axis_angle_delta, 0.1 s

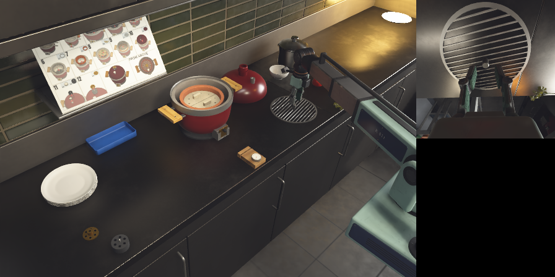R 727 -295 61, 0 0 -100, 0 -100 0, 38. Base. Camera -44 955 1028, 56 -50 -65, -67 -75 0

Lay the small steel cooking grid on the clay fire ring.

position: 0.0 0.0 -0.9
